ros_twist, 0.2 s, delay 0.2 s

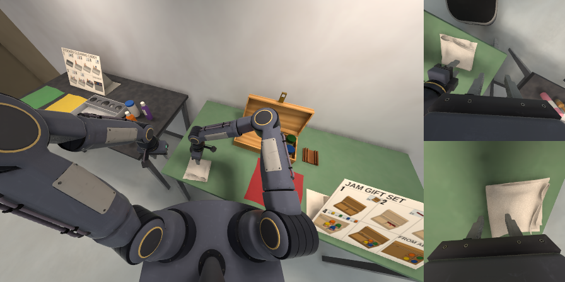R 441 74 30, -5 1 -100, -97 22 5, 48. L 371 244 192, 12 0 -99, 0 100 0, 45. Base. Head 0 55. Camera 45 1 788, 57 0 -82, 0 -100 0

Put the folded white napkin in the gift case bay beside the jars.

right_twist: {linear: {x: -0.020, y: 0.005, z: -0.017}, angular: {x: -0.01, y: 0.01, z: 0.00}}
right_gripper: {position: 0.036}
left_twist: {linear: {x: 0.000, y: 0.000, z: 0.000}, angular: {x: 0.00, y: 0.00, z: 0.00}}
left_gripper: {position: 0.045}
cmd_vel: {linear: {x: 0.000, y: 0.000}, angular: {z: 0.00}}
head: {pan: 0.00, tilt: 0.00}
